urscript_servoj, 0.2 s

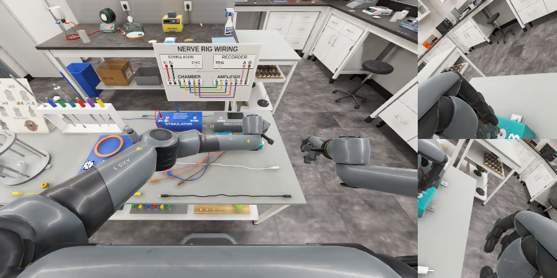R joints -17 114 -26 131 22 -36 105, 445 -402 142, -1 0 -100, 94 -34 -1, 9, tips 18 29 107, 26 64 109, 6 44 75, -13 40 67. L joints 70 -2 -87 55 34 -37 57, 599 -262 85, 12 -8 -99, -75 65 -15, 0, tips 15 -38 123, 24 -50 124, 6 -57 125, -14 -43 56. Torso joints 715. Base. Head 0 52. Camera 125 0 663, 62 0 -79, 0 -100 0
servoj([-0.2949, 1.9956, -0.4497, 2.2867, 0.3882, -0.6299, 1.8298]) # right
rq_move(232) # right
set_thumb([0.018, 0.029, 0.107]) # right
set_index([0.026, 0.064, 0.109]) # right
set_middle([0.006, 0.044, 0.075]) # right
set_ring([-0.013, 0.040, 0.067]) # right
servoj([1.2205, -0.0324, -1.5249, 0.9517, 0.5900, -0.6413, 1.0013]) # left
rq_move(255) # left
set_thumb([0.015, -0.038, 0.123]) # left
set_index([0.024, -0.050, 0.124]) # left
set_middle([0.006, -0.057, 0.125]) # left
set_ring([-0.014, -0.043, 0.056]) # left
set_torso([0.715])
set_base([0.000, 0.000, 0.0000])
set_head([-0.0003, 0.9067])

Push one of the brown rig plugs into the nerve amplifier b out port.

servoj([-0.2948, 1.9967, -0.4495, 2.2868, 0.3887, -0.6293, 1.8305]) # right
set_thumb([0.017, 0.029, 0.107]) # right
set_index([0.026, 0.065, 0.109]) # right
servoj([1.2479, -0.0401, -1.5801, 0.9256, 0.6192, -0.6052, 1.0365]) # left
set_thumb([0.020, -0.058, 0.116]) # left
set_index([0.023, -0.042, 0.121]) # left
set_middle([0.006, -0.044, 0.119]) # left
set_ring([-0.013, -0.043, 0.056]) # left
set_base([0.000, 0.000, -0.0005])
